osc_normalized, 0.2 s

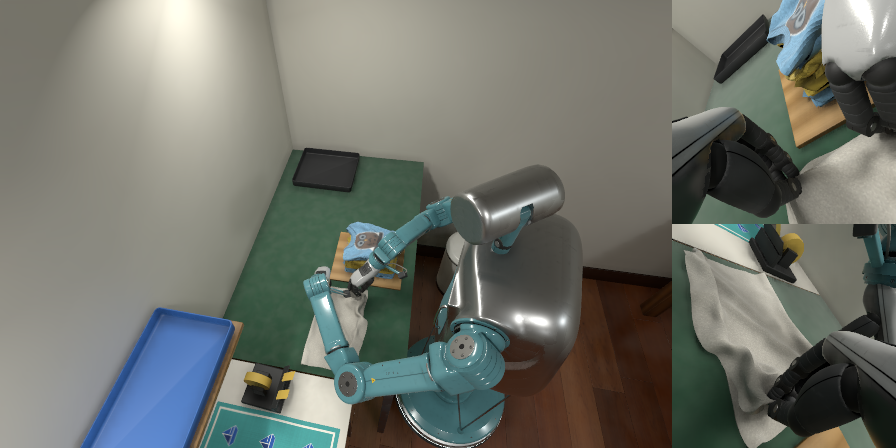R 417 2 40, 4 4 -100, 70 72 6, 0, tips 15 45 122, 22 56 125, 5 53 124. L 532 40 46, 0 1 -100, -45 89 1, 0, tips 16 -42 122, 20 -56 124, 4 -56 124. Base. Camera 198 575 1195, 28 -55 -78, -92 -40 -5

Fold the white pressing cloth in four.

[0.012, 0.008, -0.046, 0.004, -0.003, 0.038, 1.00, 0.000, 0.000, 0.000, -0.001, -0.008, -0.003, 0.000, 0.000, 0.000, 0.000, 0.000, 0.000, 0.000, 0.000, 0.000, 1.00, 0.000, 0.000, 0.000, 0.000, 0.000, 0.000, 0.000, 0.000, 0.000, 0.000, 0.000, 0.000]
